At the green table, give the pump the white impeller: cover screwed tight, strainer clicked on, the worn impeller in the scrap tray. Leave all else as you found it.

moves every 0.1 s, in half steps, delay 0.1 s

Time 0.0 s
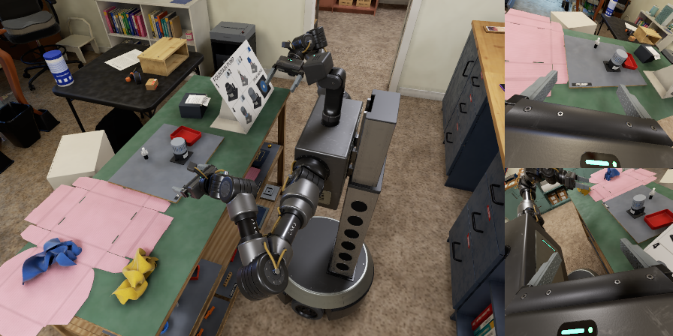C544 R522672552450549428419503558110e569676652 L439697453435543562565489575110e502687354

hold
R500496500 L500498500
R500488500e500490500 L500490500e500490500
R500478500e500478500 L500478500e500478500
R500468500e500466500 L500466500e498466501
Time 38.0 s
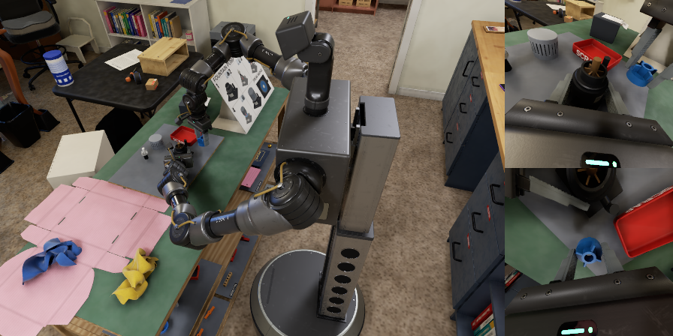C544 R440726534500600500434500575045e481629570 L417729524488533593599500513058e448702400

R503536501500520500500
R500528500
R500516500
hold
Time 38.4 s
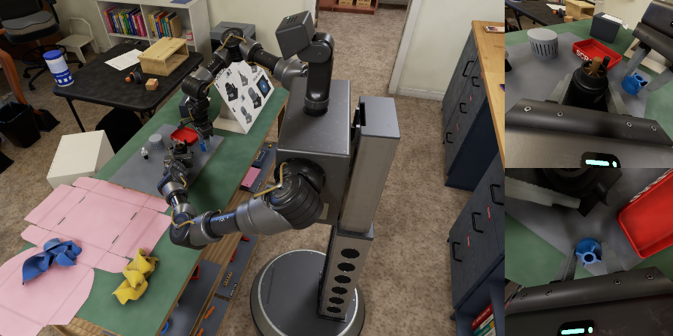C544 R441733534500600500443500582045e481634571 L417729524488533593599500513058e448702400

hold
R500502500501500502511
hold
R498502501500500500500
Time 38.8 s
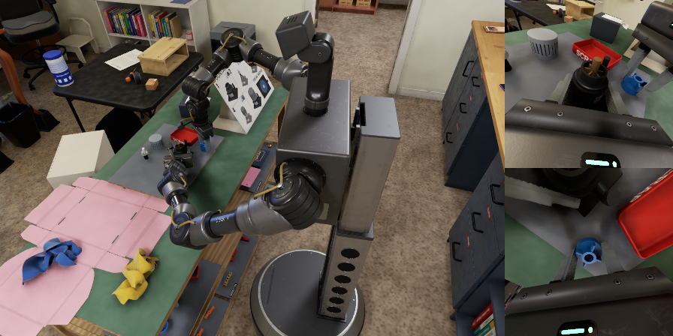C544 R441733534499600500443500582051e481634571 L417729524488533593599500513058e448702400

hold
R500484500
R500454500
R496438497498504505494
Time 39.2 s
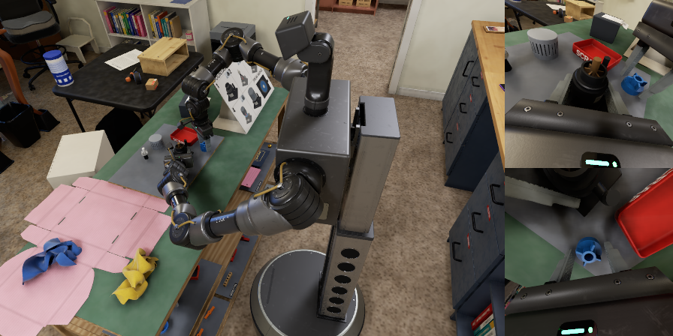C544 R441731534500600500443500582056e481634571 L417729524488533593599500513058e448702400

R492448497494512516500
R483458492490518527488
R472454487487520533500
R460452481487522533494
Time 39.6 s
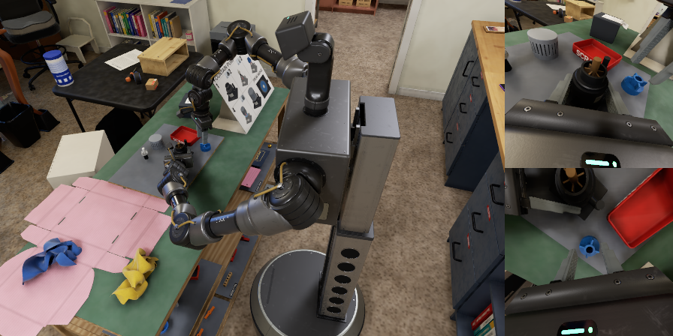C544 R439720533487599496450497587044e486629576 L417729524488533593599500513058e448702400

R451456475487522533500
R444462471487522533493
R442470470487522533500e504502503
R439476469485524534500
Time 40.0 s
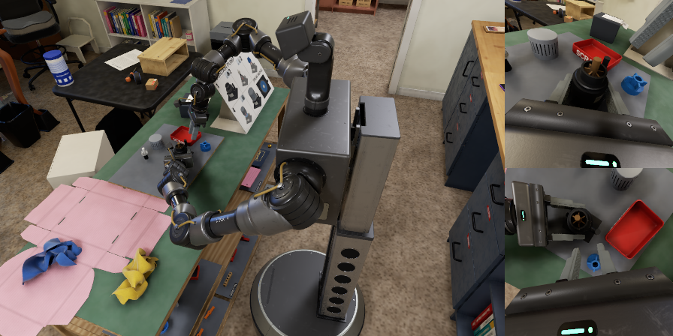C544 R429712528463593491465495594031e491628579 L417729524488533593599500513058e448702400

R438482467487522533500
R444490471487522533500
R455500479488520530500
R473506489491514524500
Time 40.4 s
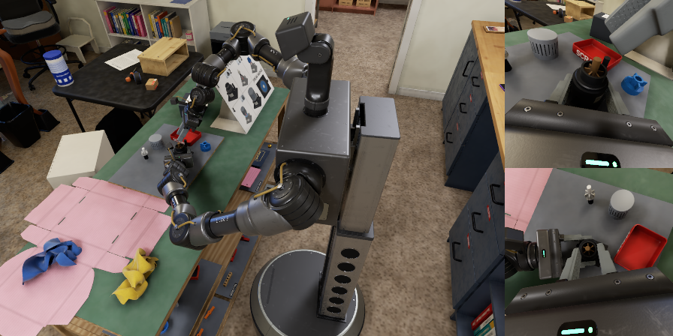C544 R417708522442581490481498598031e489631578 L417729524488533593599500513058e448702400

hold
R497502499500502504500
hold
hold
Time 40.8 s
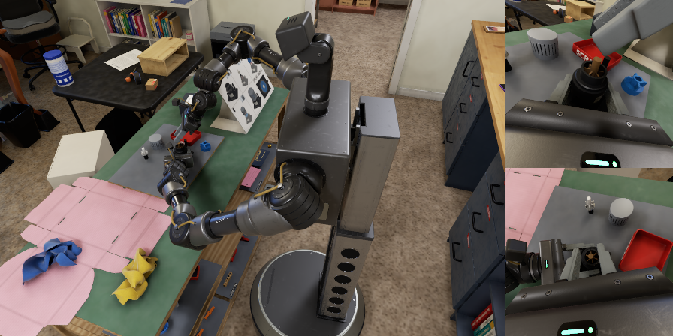C544 R415709521435576491486500599031e489635579 L417729524488533593599500513058e448702400

R500520500500500500497
R498536501500500500493
R498542501
R498530501
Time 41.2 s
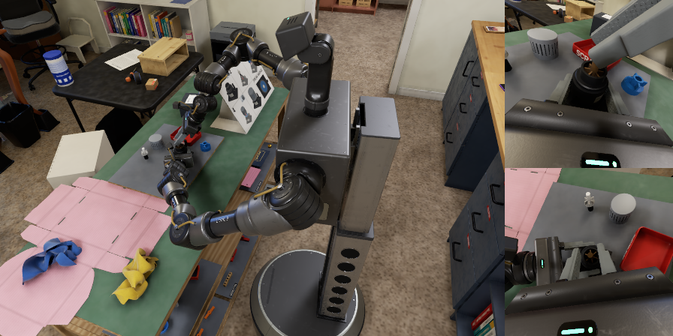C544 R415713521435576492486499599031e488638579 L417729524488533593599500513058e448702400

R500518500
hold
hold
R500500500500500500476
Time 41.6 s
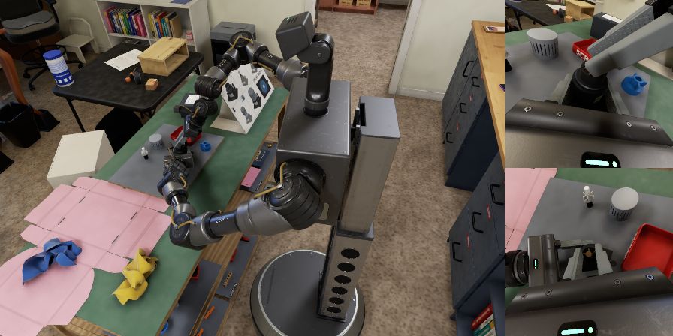C544 R415717521435576492486499599024e488641579 L417729524488533593599500513058e448702400

hold
hold
hold
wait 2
R500480500
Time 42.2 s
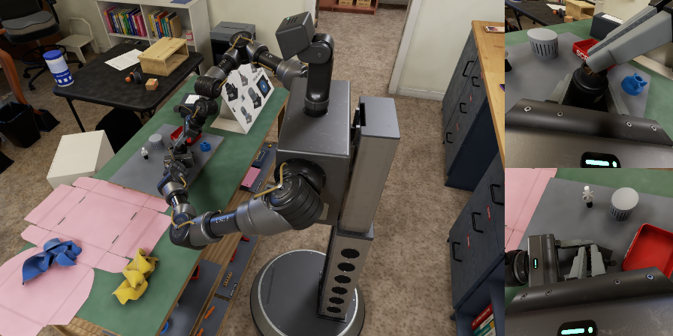C544 R415717521435576492486499599010e488641579 L417729524488533593599500513058e448702400

R500460500e501466497
R500440500e506454499
R497436499e505450496
R498456501
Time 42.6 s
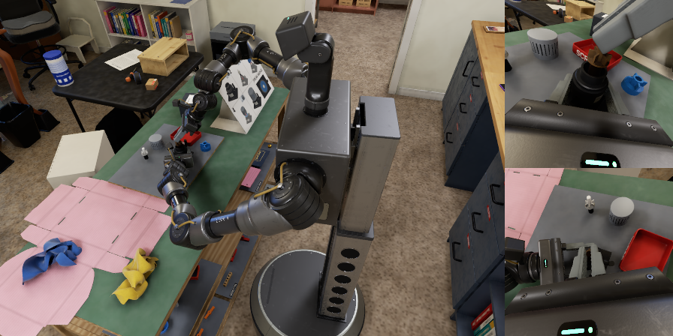C544 R415708521435576491486499599010e489636579 L417729524488533593599500513058e448702400

R498484501
hold
R498500501
hold
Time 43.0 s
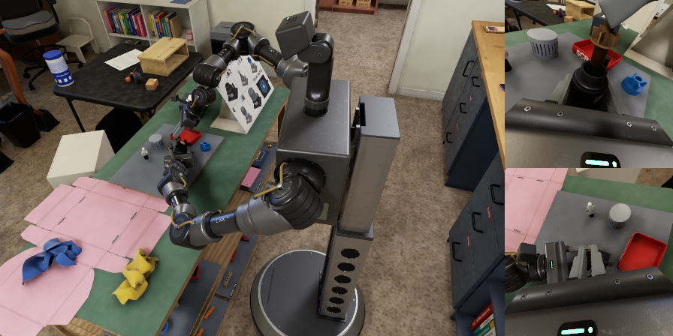C544 R415704521435576492486499599010e489631579 L417729524488533593599500513058e448702400

R501494513500508500500
R503486534500524500500
R506490565500536500500
R510502597500542500500
R510528612500542500500
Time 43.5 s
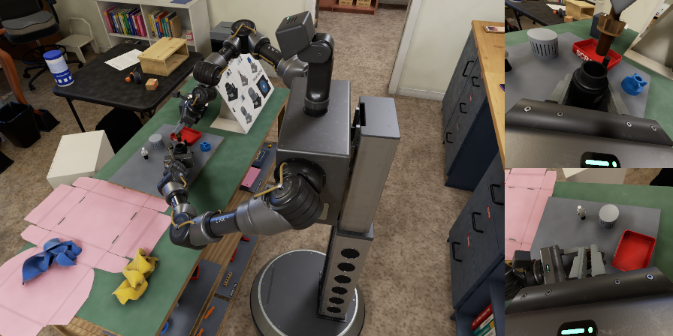C544 R416702527435576500500500600010e490629579 L417729524488533593599500513058e448702400

R511558605500542500500e515528517
R509574582500542500500e491532500
R506570546500542500500
R502556519500532500500
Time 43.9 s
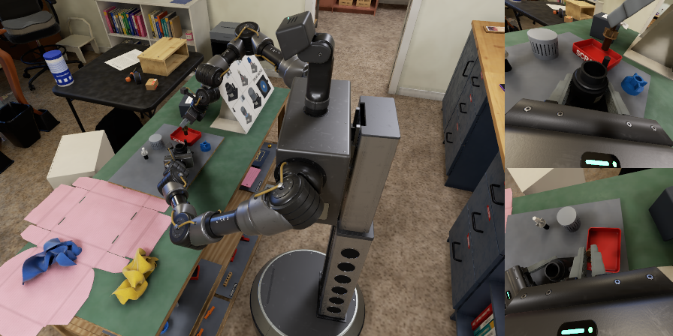C544 R418712548437576519529500596010e493634582 L417729524488533593599500513058e448702400

R500542504502516499500
R501526502
hold
hold
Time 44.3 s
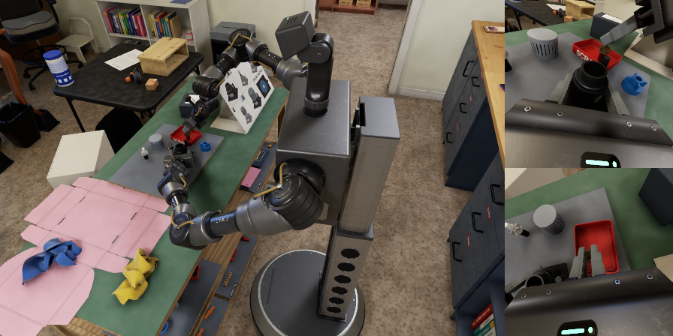C544 R419721550441576528543500590010e488638578 L417729524488533593599500513058e448702400

R499502498
hold
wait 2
R500502500500500500514
hold
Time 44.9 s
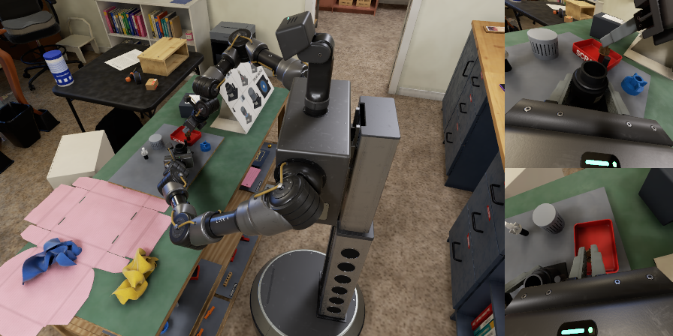C544 R419721550441576528542500591010e488638578 L417729524488533593599500513058e448702400

hold
hold
R498488501
R498468501
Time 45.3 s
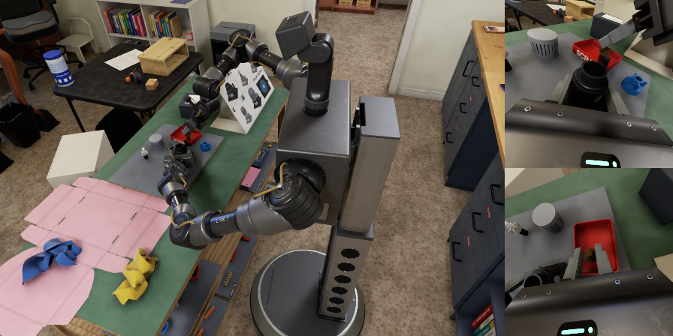C544 R419721550441576528542500591024e488639578 L417729524488533593599500513058e448702400

R485454492500498500506
R464456475498494501500
R438466456500486500506
R413476441501480502500
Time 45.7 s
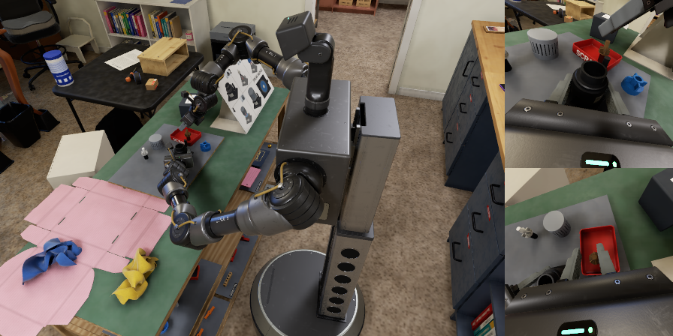C544 R416714548440576527541500591030e487634577 L417729524488533593599500513058e448702400

R400484432501476502505e452496449
R395490427499474503500e450502446
R395494427500474504503e454504444
R398500428500474504500e452514441
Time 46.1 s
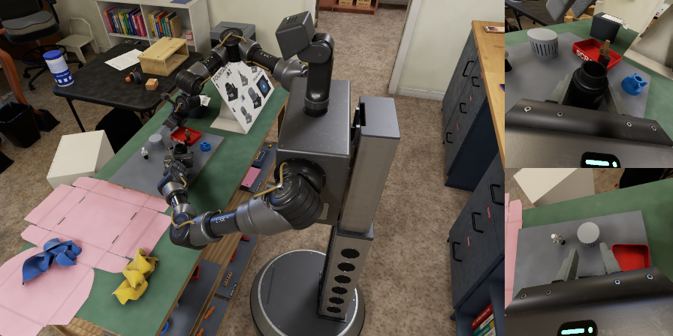C544 R397710535436575517526500597041e478633568 L417729524488533593599500513058e448702400

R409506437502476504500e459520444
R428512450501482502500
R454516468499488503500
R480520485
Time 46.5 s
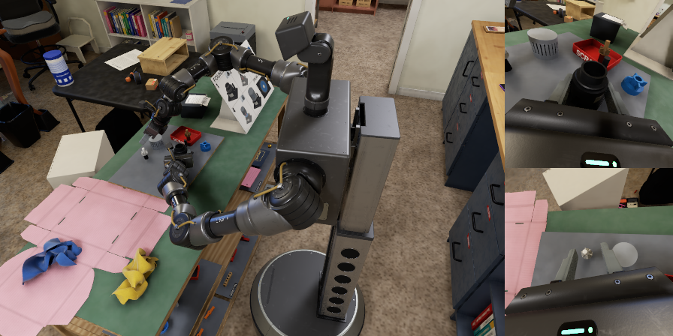C544 R379711523433574508511499599044e469637556 L417729524488533593599500513058e448702400

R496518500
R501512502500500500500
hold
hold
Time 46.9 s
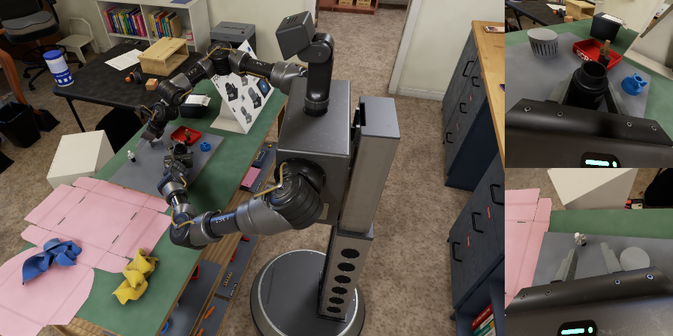C544 R376714521433574506508500600044e468639555 L417729524488533593599500513058e448702400

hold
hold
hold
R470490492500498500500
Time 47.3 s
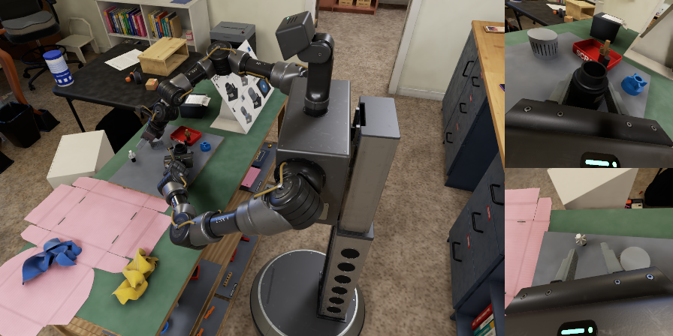C544 R377714521433574506508500600044e468639555 L417729524488533593599500513058e448702400

R441484483500496500500
R432498477500496500500
R445520482500496500500
R469522490
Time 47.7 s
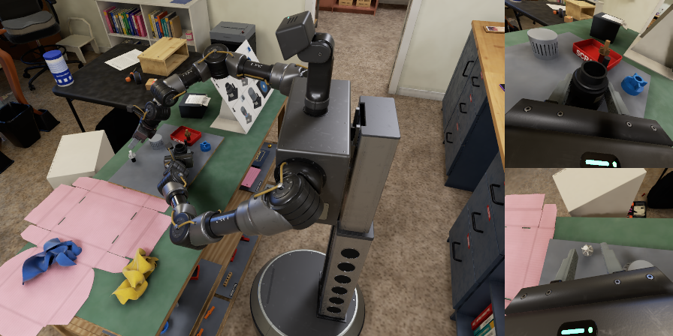C544 R368712518433574504506500600044e464640548 L417729524488533593599500513058e448702400

R488510497
hold
hold
hold
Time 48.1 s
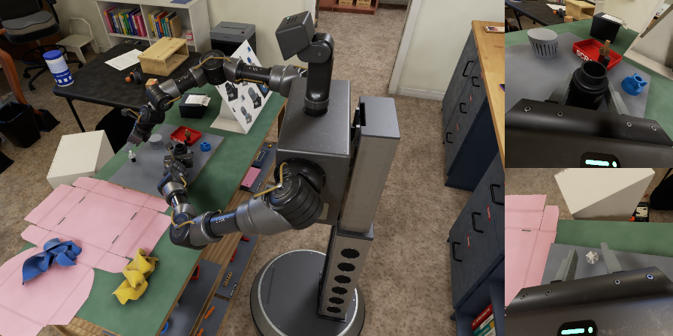C544 R364715517432574504505500600044e462643543 L417729524488533593599500513058e448702400

hold
hold
R499502503
hold
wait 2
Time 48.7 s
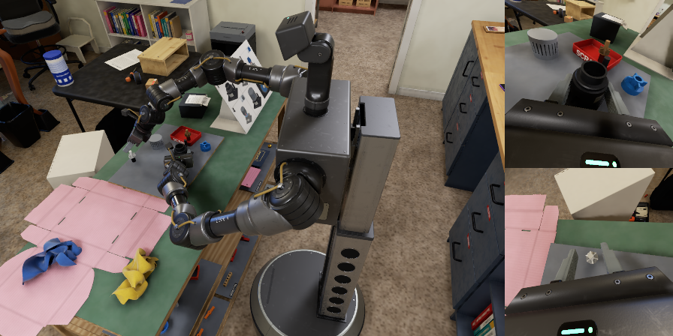C544 R364715517432574504505500600044e462643544 L417729524488533593599500513058e448702400

R500516500500500500484
R498532501500500500480
R498538501
R498528501
R500516500
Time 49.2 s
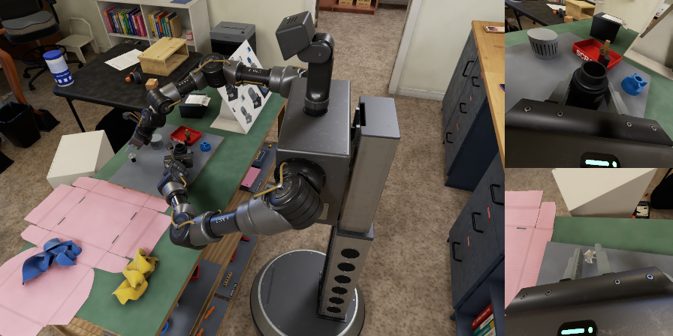C544 R363720517432574504505500600024e462646543 L417729524488533593599500513058e448702400

hold
hold
R500500500500500500476
hold
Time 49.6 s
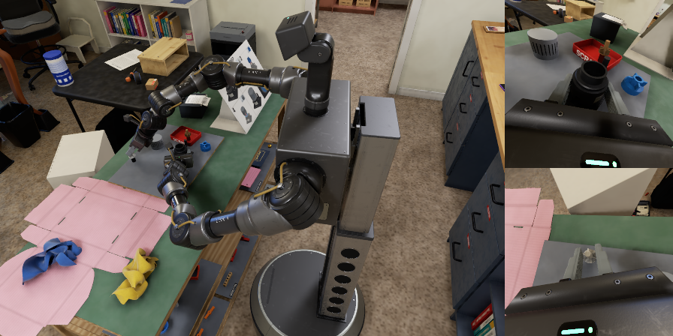C544 R364722517432574504505500600024e462648543 L417729524488533593599500513058e448702400

R498500501
hold
hold
hold
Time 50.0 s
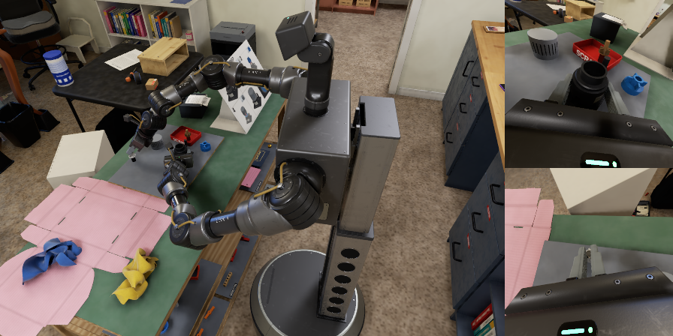C544 R363722517432574504505500600009e462648543 L417729524488533593599500513058e448702400

R509470500
R521438501500498500500
R547416507
R574422507499496498500e539428564
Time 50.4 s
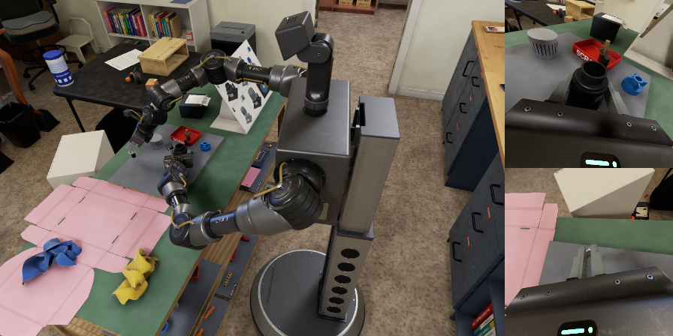C544 R366714517432573503505500600009e463643546 L417729524488533593599500513058e448702400

R595432511499496498500
R609446511499496498500
R613462511499496498500
R618474511502496499500
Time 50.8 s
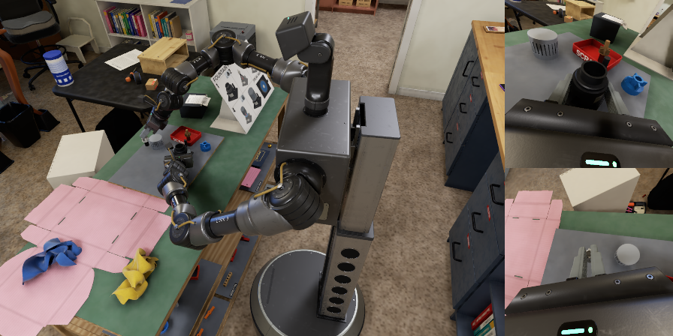C544 R386701519432573501502500600009e472631559 L417729524488533593599500513058e448702400

R620490510501496497500
R617504509501496497500e551484551
R593520510499496498500e537496538
R563534508
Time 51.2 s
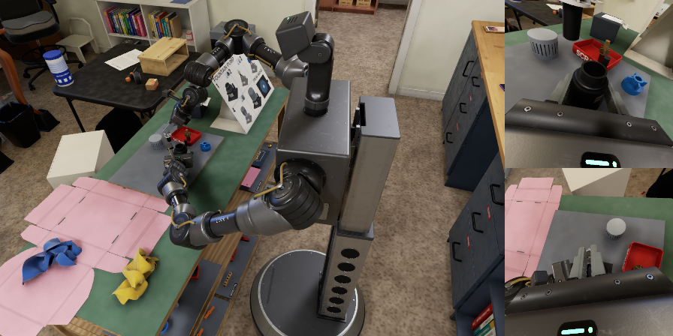C544 R409698521432573500499500600009e483626572 L417729524488533593599500513058e448702400

R530538504
R510532502
R500518500
R500508500
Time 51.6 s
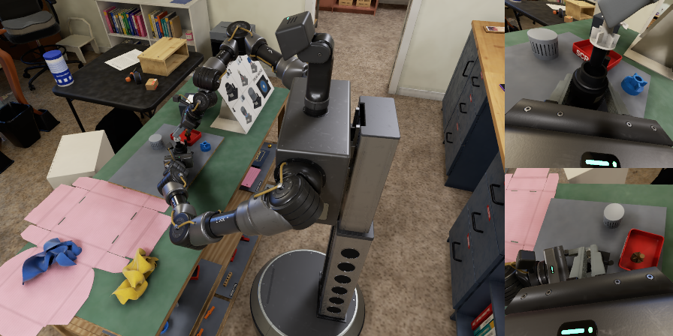C544 R415705522432574499499500600009e486629575 L417729524488533593599500513058e448702400

hold
hold
hold
R500512500
R503524501
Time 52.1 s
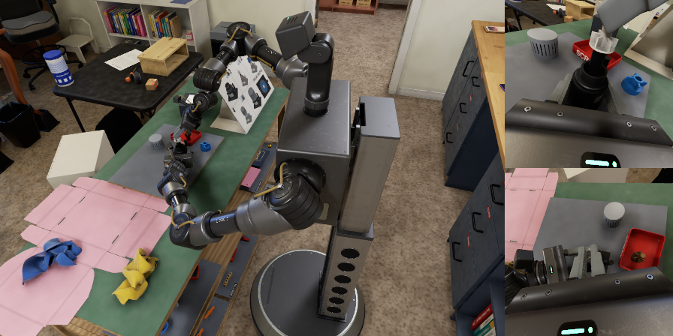C544 R415705521432574499499500600009e486630575 L417729524488533593599500513058e448702400

R503532501
R501528502
R500520500
hold
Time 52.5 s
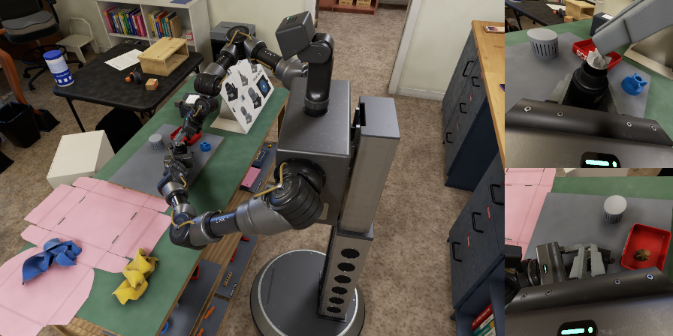C544 R415711521432574499499500600009e485634576 L417729524488533593599500513058e448702400

hold
hold
R501514502
R501526502
R500530500
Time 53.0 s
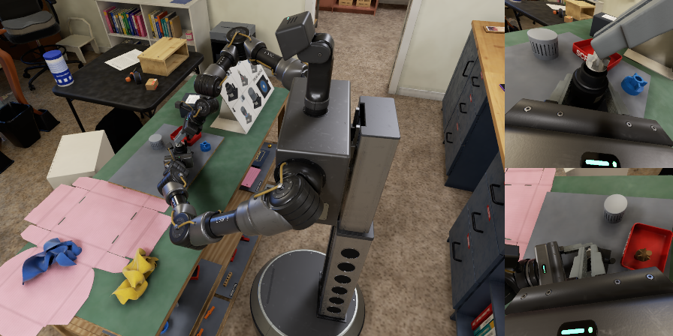C544 R415712521432574499499500600009e485636576 L417729524488533593599500513058e448702400

R498522501
R500514500
hold
hold
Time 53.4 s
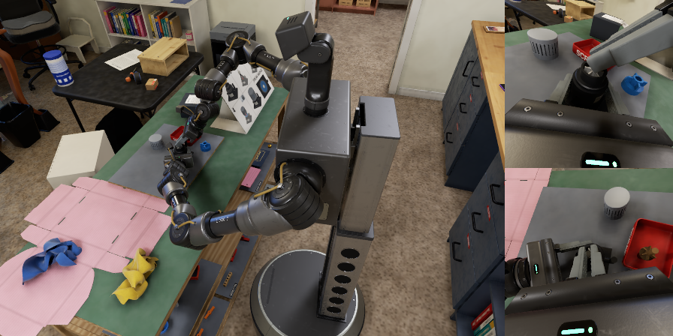C544 R415717521432573499499500600009e485639576 L417729524488533593599500513058e448702400

R501504502502500499515
hold
hold
R501504502499500498500
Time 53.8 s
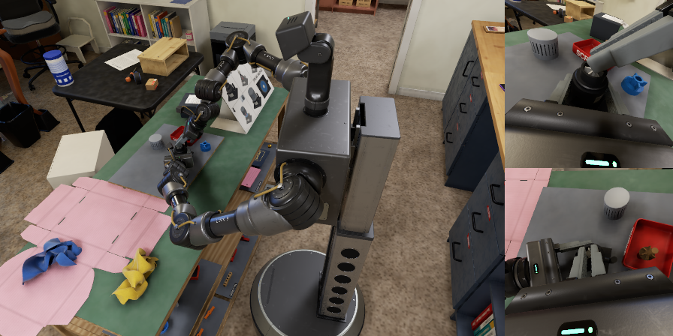C544 R416717521432573500499499600017e485639576 L417729524488533593599500513058e448702400

hold
hold
R497488499
R497468499
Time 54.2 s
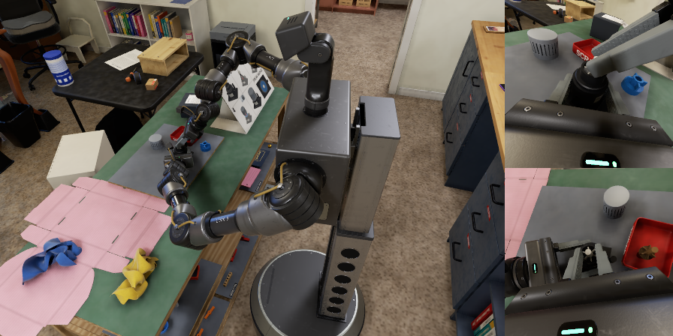C544 R416717522432574499499500600024e485639576 L417729524488533593599500513058e448702400

R505460502501496493509
R516472506506488480500
R529490515508482470515e512456503
R541500523509478467500
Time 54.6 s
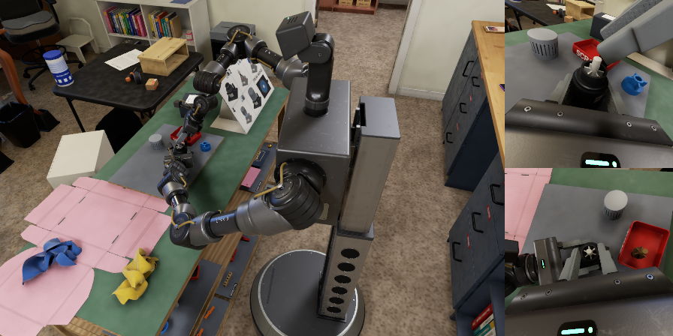C544 R418711522439579497493498600040e486633576 L417729524488533593599500513058e448702400

R554508530510478464509
R557514533510478464500
R555518532509478463509
R554522530509478463500
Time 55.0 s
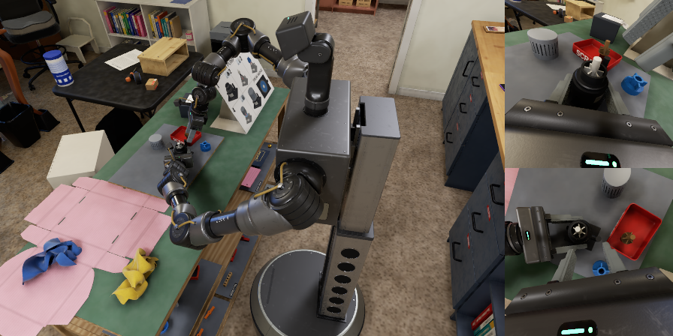C544 R428712528460592495477495597057e489628578 L417729524488533593599500513058e448702400

R550528527510478464503
R548538526510480464500
R539540522510480464500
R526536514508480465500
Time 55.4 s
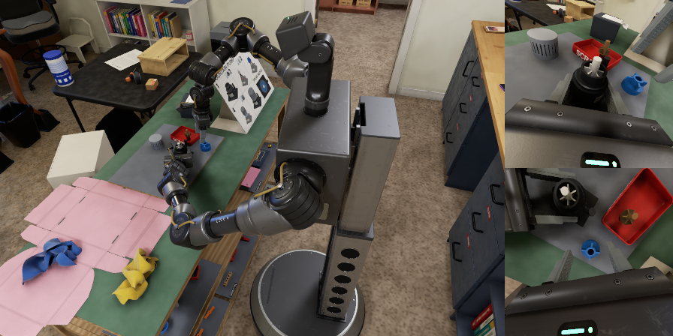C544 R439719533485599497462497592062e489627577 L417729524488533593599500513058e448702400

R513524505505484473500
R505512502505492487500
hold
hold
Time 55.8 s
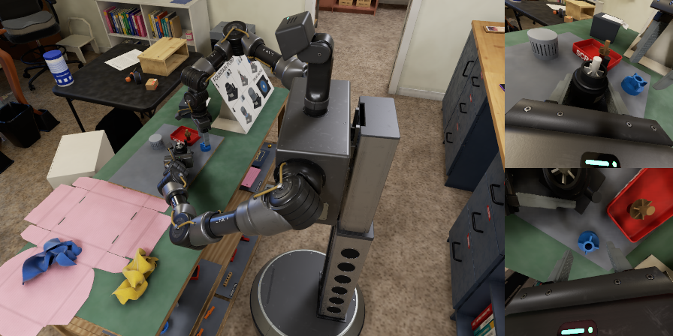C544 R441723535500600500453500588062e483628572 L417729524488533593599500513058e448702400

hold
R498530501500500500494
R500554500e489528496
R501556502
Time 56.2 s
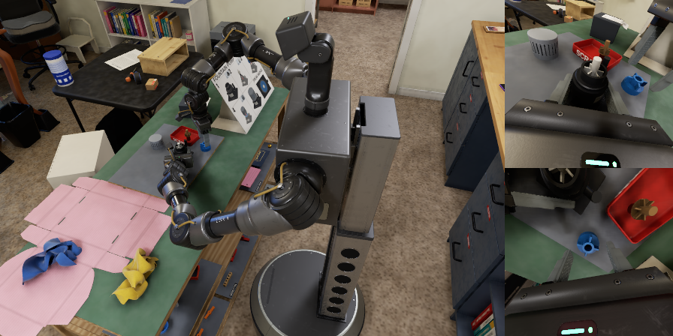C544 R441726535500600500453499588057e482629572 L417729524488533593599500513058e448702400

R498536501
R500518500
hold
hold
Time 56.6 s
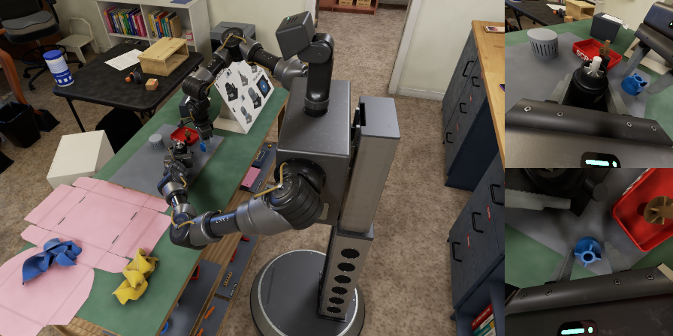C544 R441733535500600500453499588056e481634571 L417729524488533593599500513058e448702400

R498500501500500500478
hold
hold
hold
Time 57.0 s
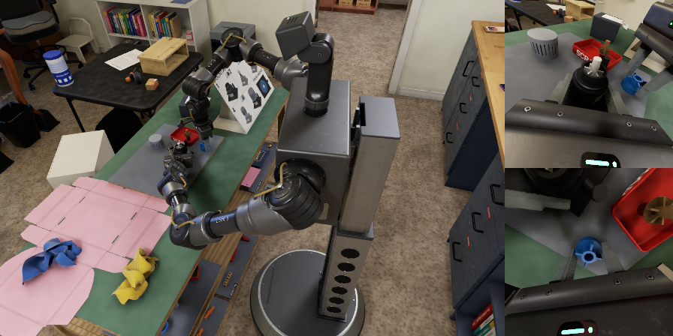C544 R441733535500600500453499588046e481634571 L417729524488533593599500513058e448702400

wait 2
R497478499500494500500
R491454495500486500500
R479428488500478500500
R464416479499472498500
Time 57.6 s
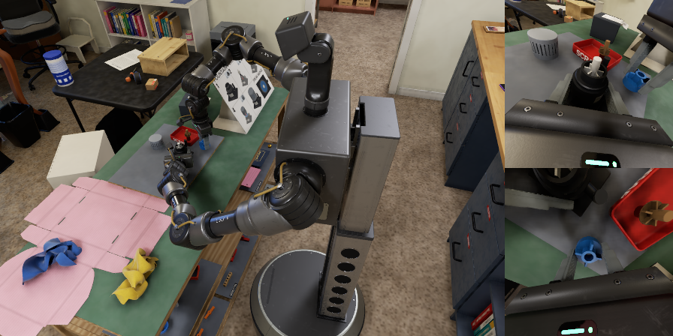C544 R441729535499600500450499586045e481631571 L417729524488533593599500513058e448702400

R444414471499470498500
R433422465500470500500
R421440459500470500500
R419460458500470500500
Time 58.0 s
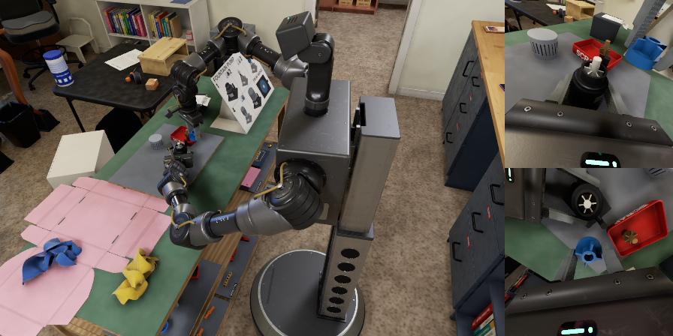C544 R431712529500600500433500575045e478621563 L417729524488533593599500513058e448702400

R432492463500476500500
R455516475501474502500e470504450
R480520490501444502500e486494471
R493508499500408500500e497486484
